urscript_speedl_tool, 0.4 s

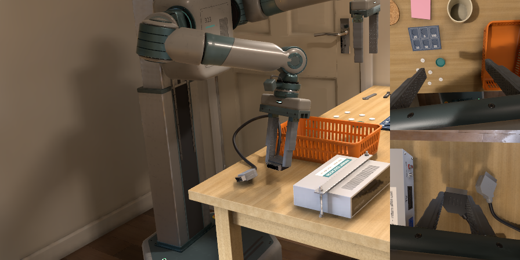R 165 527 1352, -19 97 -17, -67 0 75, 46. L 487 335 1668, 0 100 0, -56 0 -83, 128. Camera 594, -3 30 95, 99 10 0

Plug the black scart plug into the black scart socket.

speedl(in_tool([-0.001, -0.013, 0.002, 0.19, 0.00, -0.71]), a=5) # right
rq_move(182) # right
speedl(in_tool([0.000, 0.000, 0.000, 0.00, 0.00, 0.00]), a=5) # left
rq_move(0) # left
